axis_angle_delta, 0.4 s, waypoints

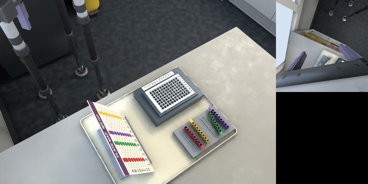R 518 -197 279, -1 -5 -100, -53 85 -4, 110. Camera 988 -215 679, -40 33 -85, 63 78 0

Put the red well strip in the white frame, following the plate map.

position: 1.1 0.7 -0.5; rotation: -0.10 0.26 0.96 4.2; gripper: 7.0
